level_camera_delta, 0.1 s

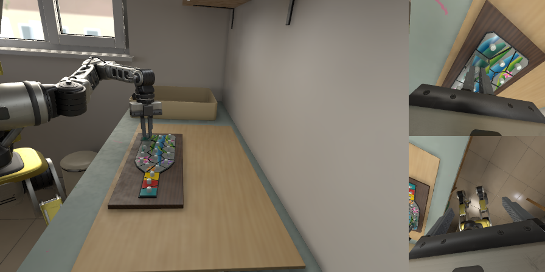R -458 99 300, 0 100 0, -71 0 -71, 110. L -196 364 840, 5 99 -12, 91 0 42, 11. Base. Camera 431, 3 39 92, 100 -7 0

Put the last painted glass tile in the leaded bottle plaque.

R500500500 L500503500500500500489
